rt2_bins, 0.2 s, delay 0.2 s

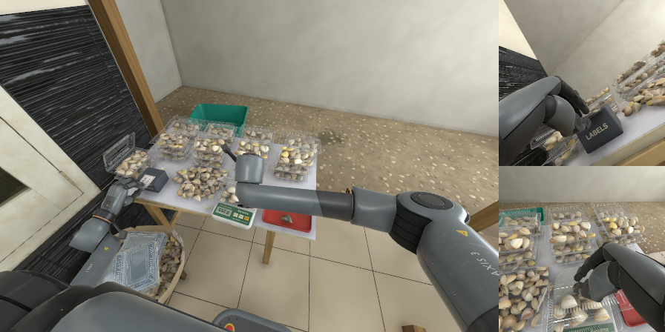R 552 179 142, 8 53 -84, 88 -44 -20, 0, tips 17 37 124, 24 55 125, 6 44 75, -13 40 67. L 441 570 69, 85 3 -53, -53 -1 -85, 6, tips 17 -35 124, 24 -57 125, 6 -58 125, -14 -58 121. Base. Head 16 46. Camera 127 22 659, 67 19 -72, 28 -96 0

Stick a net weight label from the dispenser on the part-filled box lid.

0 121 127 115 129 126 128 254 128 128 128 128 128 128 128 128 128 128 128 128 128 128 128 128 128 128 255 128 126 127 128 128 128 128 129 128 129 131 128 128 128 128 128 128
